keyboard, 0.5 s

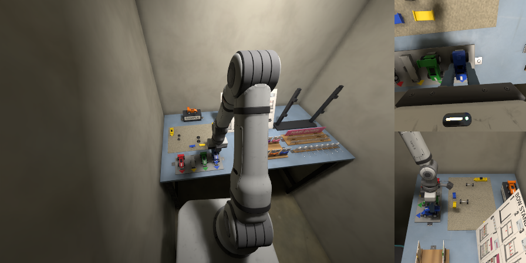R 114 699 459, 0 100 -1, 99 0 12, 24. Base. Head -3 48. Camera 1563, 0 74 67, 100 0 0

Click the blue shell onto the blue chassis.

> d1 f8 s10 x11
